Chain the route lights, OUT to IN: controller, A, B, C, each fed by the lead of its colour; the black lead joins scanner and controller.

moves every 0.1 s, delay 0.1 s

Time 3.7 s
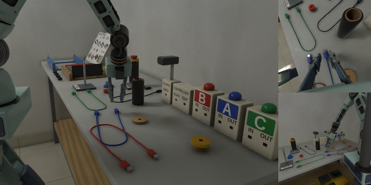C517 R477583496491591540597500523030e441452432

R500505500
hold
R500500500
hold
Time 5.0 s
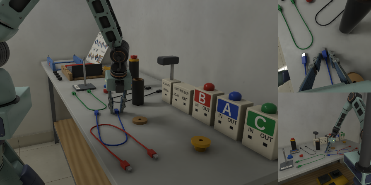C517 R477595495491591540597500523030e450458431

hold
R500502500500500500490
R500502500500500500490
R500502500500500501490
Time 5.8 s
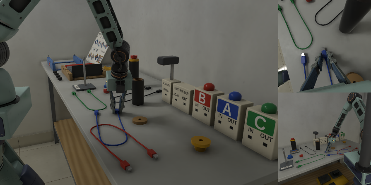C517 R478595494490591540597500523017e450458432

hold
hold
hold
R500487499500501500500e488490503
R504473496500504500500e477482501
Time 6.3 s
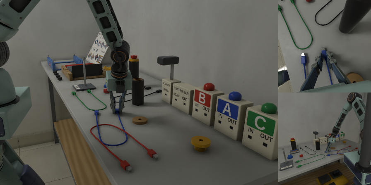C517 R478595494490591540597501523016e448457432

R519466485499511500500e475481494
R535469473499518500500e481486489
R547479466500522500500e491493488
R549490465501524500500e501499491
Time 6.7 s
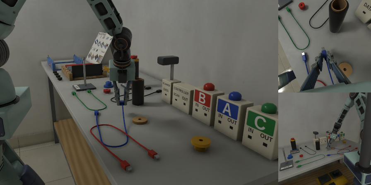C517 R486582488497592540600500507016e440451429

R550497464500526500500e505503493
R549500464499527500500e507504496
R548500465499527499500e507505499
R547500466499527499500e508506502
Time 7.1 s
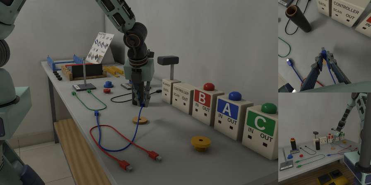C517 R510580470514592538593501464016e443453426

R547500466499527499500e510508504
R549500465500527499500e513510507
R551501465500526499500e516513509
R553503465499525499500
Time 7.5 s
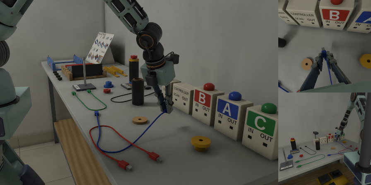C517 R532580455528592529571501430016e449457429

R553507468499522499500
R552511474499519499500
R541515489499512499500
R529516504
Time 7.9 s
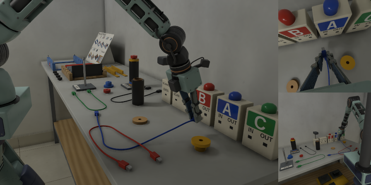C517 R554583442535592519546500411016e460469433

R518510510500501498500
R511503507
R506500504
R504500502500500500500
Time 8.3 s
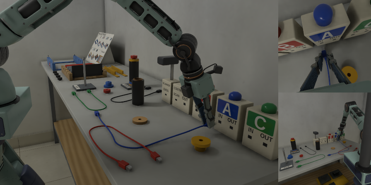C517 R561587445536591518544500410016e463473435

hold
hold
hold
hold
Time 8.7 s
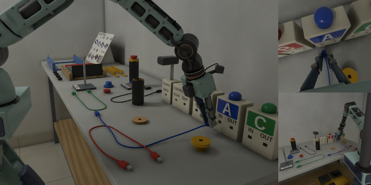C517 R562587445536591518544500410016e464474435

R503499502500500501500
R505498504
R506498504500499501500
R505499502
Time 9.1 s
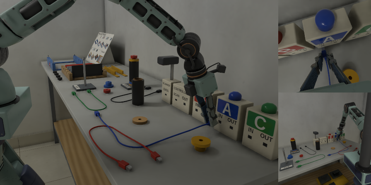C517 R564586447535592518544500410016e464475436

R505500501
R504501502
R504500502
R504500503
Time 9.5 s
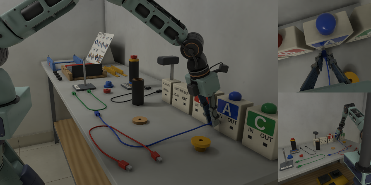C517 R566586447535592518545500411016e466477436

hold
R502499502
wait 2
R506500504501500498500
R509502505502500497500
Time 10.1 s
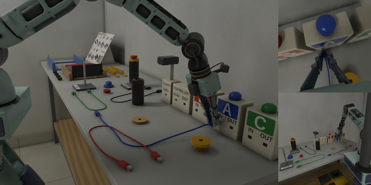C517 R566586447535592518545500411016e466478437

R510502506502500497500
R511503506502500496500
hold
R507502504
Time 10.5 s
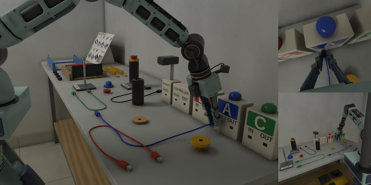C517 R568587448538590520545501410016e467479435

R503501502500500500500
R500500501499500502500
R498499500498500502500
R497499499499500502500
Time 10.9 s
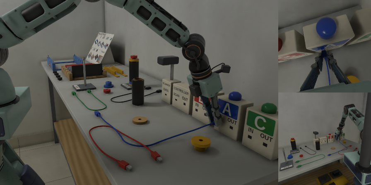C517 R568586448536591519544501410016e467479436

hold
hold
R496500499500500500514
hold
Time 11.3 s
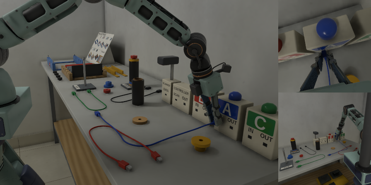C517 R568586448535592518544501410016e467479437

hold
hold
hold
hold
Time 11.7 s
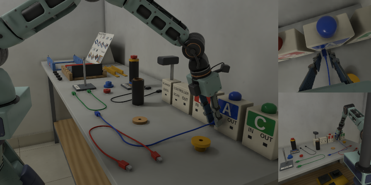C517 R567586448535592518544501410030e466478437

R490489497
R478479495500499501500
R462476500500492500500
R449481507500485500500
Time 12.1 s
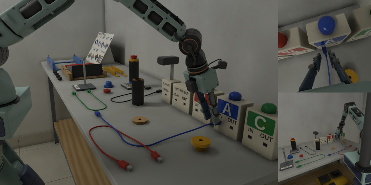C517 R562582447535592518545501411030e463473436

R442487515500480501500e468465487
R441492520500477501500e472473488
R441497523500473501500e476478487
R444499523500472501500
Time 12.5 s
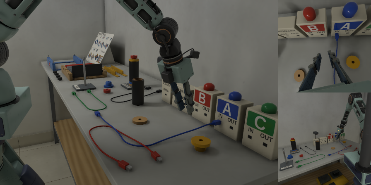C517 R535575454528592528571500430030e446455428

R446500523501472501500
R449501523501472501500
R449501522500472501500
R451500522500473501500
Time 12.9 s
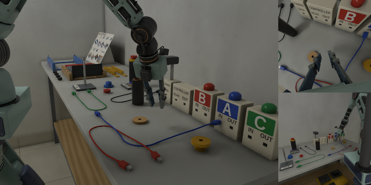C517 R515575462516592537592500460030e441451425

R451500522501473501500
R448500523501472501500
R447500524500473501500
R445501526500473501500
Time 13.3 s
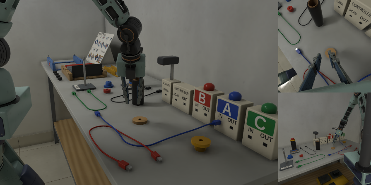C517 R493575472500592540600500501030e435448424

R444503527501475501500
R444506526501477501500
R453510521500483501500
R467514515500489500500e502502510
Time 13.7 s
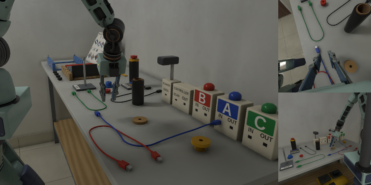C517 R465577485483591537591500541030e431446428

R482516508e508505508
R494515503501498501500e512507503
R499511500e511506501
R501505500500500500500e505503500
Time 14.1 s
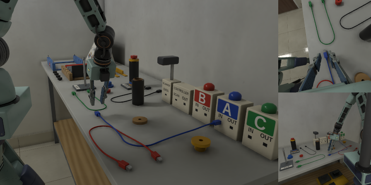C517 R458584488480591536588500548030e435448430

R500501500
hold
hold
R500507499
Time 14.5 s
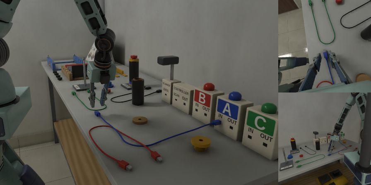C517 R458585488481591536588500548030e435448430

R500515498
R501520498500499500500
R501521498
R500518499500499500500
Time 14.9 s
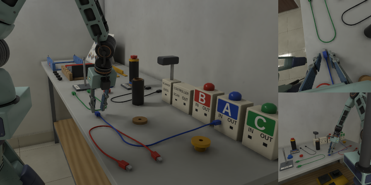C517 R459593487480591536587500549030e442453430

R500512499
R501506499
R500504499499500500490
R500504499499500500490
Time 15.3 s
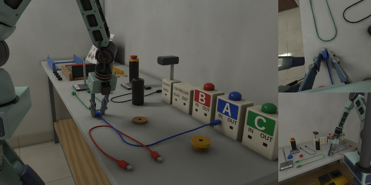C517 R459595487480591536587500549030e445454430

R500504499500501500490
R500504499500501501477
hold
R500504500499500500500
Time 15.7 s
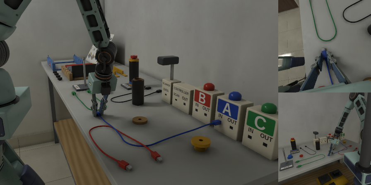C517 R459595487480591536587500549017e445455430

hold
hold
hold
hold
R500489500499502500500
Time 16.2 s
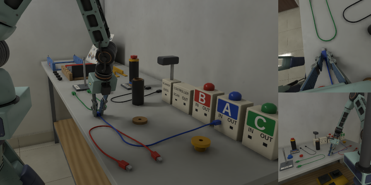C517 R459595487480591536587500549016e445454430

R501472500499505500500
R504454502500512500500
R511445504500520500500
R524450508500524500500
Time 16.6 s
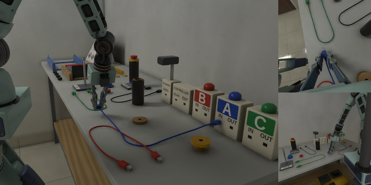C517 R460580487485591538593500536016e427444429

R537463512500526500500
R548478515500528500500
R550491515500527500500
R550498512501527500500
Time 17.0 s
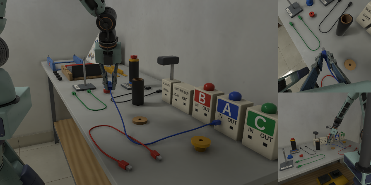C517 R477567492501592540600500498016e424443431

R551500508501528499500
R550500503500528499500
R549500499499527499500
R551500494500528499500
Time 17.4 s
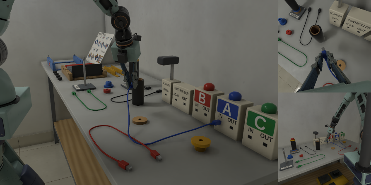C517 R499566495516592536591501458016e430446437

R552502489500528498500
R554507487500527499500
R553516488500526499500e520521530
R544533493499525499500e522527536
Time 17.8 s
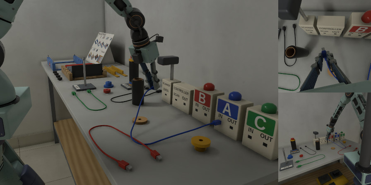C517 R519567491528592528570500428016e435451443

R531545500499522499500e523531536
R523542505500514498500e521530528
R518529507500505499500
R513514506
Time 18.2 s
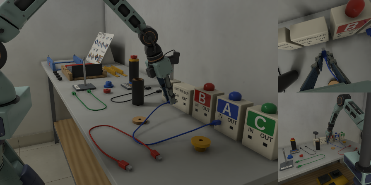C517 R535584491536592518545500411016e445463457

R509505505
R506500503
R503500502
hold
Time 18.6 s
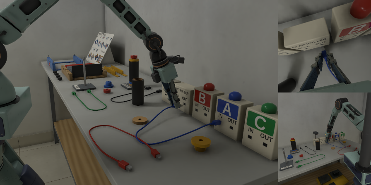C517 R539587493536592517544499410016e449469460

hold
hold
hold
R501498501501500500500
R503496502
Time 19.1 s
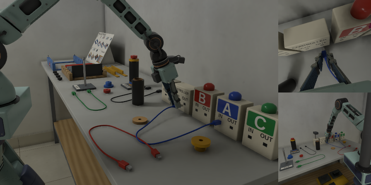C517 R539587493536592518544500410016e449469460

R504497502501500500500
R503499502
R503500502
R504500502
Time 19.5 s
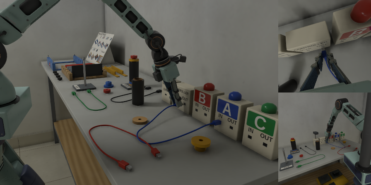C517 R541586494536591519544501410016e450469459

R505500502
R504500501
R504501502
R505500503
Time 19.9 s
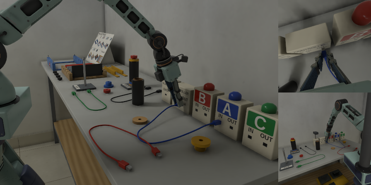C517 R542586495535592518544501410016e450470460

hold
hold
hold
R507500503501500498500
R510501505502500497500
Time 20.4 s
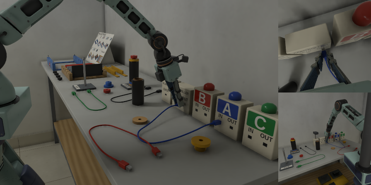C517 R543586495536592518544501410016e451471460

R511502505502500496500
R512502506502500495500
R512502506
R511501505
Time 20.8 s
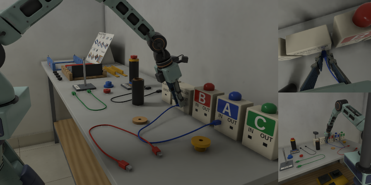C517 R544587495539590520544501410016e452471460

R505500502500500500500
R501499500499500501500
R499499499499500502500
R498499499
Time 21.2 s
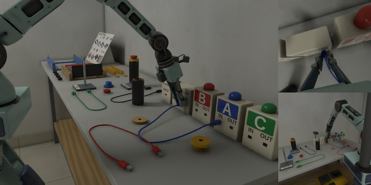C517 R545587496537591519544501410016e452471460

hold
hold
R498499499499501501514
hold
R498499498500500500500
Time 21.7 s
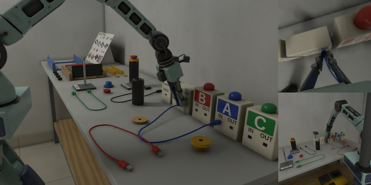C517 R545586496536592518544501410019e451472461

hold
hold
hold
hold
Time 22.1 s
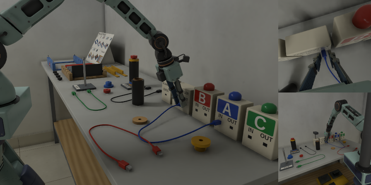C517 R544586495536591518544501410030e451471460

hold
R492491495
R483481488500502500500
R476477474500509500500
R474481462500518500500
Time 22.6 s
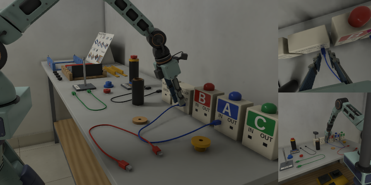C517 R539581491537591518541501409030e445463458

R477487458500523500500
R482492459499525501500
R486496461499526501500
R487499463499526500500
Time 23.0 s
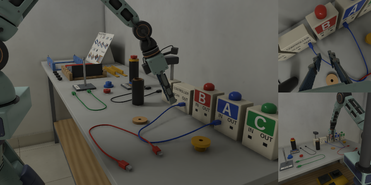C517 R530576473541591504508501400030e433457461

R489500465499526500500
R490500465499527500500
R490500465499526500500
R490500466499526500500
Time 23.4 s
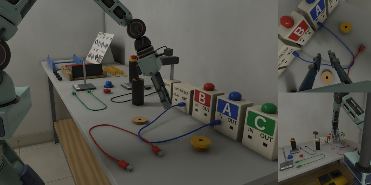C517 R525576458539591488469501405030e428459469

R490500466499526500500
R490500465500526500500
R490501463500525500500
R489502461499526501500e506516515
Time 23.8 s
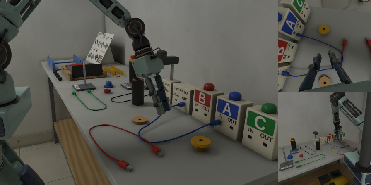C517 R521575445533591476438501421030e427462474

R489504459499526501500e510518513
R489506458499524500500
R489511460500520500500
R491515469500514500500
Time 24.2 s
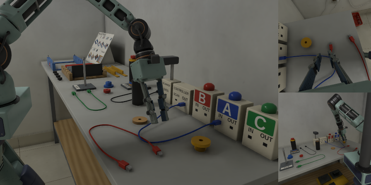C517 R516578424519591464411501454030e433470477

R495517483499507500500
R498515494
R499510499
hold
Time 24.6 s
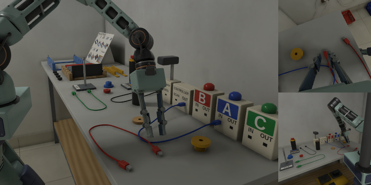C517 R514585418516591462407500462030e438473478

R500501500
hold
hold
R500507500500499500500
R500514500500498500500
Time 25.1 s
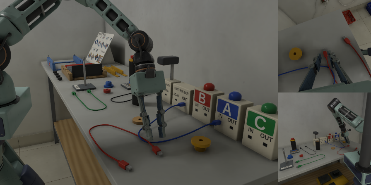C517 R514585418516591462408500462030e438473478

R500519499500497500500
R500520500501497501500
R500517500
R501511500500499500500
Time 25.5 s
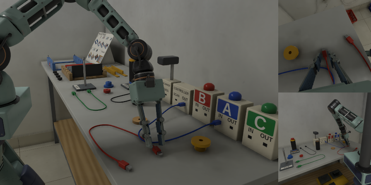C517 R514593418516591463409500459030e441475477

R500506500
R499503500500500500470
hold
hold
